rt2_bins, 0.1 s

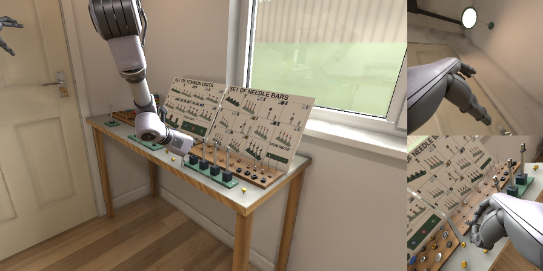R 92 -438 83, 87 1 -49, -16 -93 -32, 0, tips 15 36 108, 21 54 110, 5 44 66, -12 42 59, -28 39 53. L 289 257 455, 92 -14 -37, -34 20 -92, 96, tips 15 12 123, 26 -105 124, 5 -106 125, -16 -106 122, -40 -102 103. Base. Camera -752 -495 434, 93 -2 -35, -2 -100 1

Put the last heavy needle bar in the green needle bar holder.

0 124 126 130 126 119 117 254 128 128 128 128 128 128 128 128 128 128 128 128 128 128 128 128 128 128 128 128 128 0 128 128 128 128 128 128 128 128 128 128 128 128 128 128 128 128 128 128
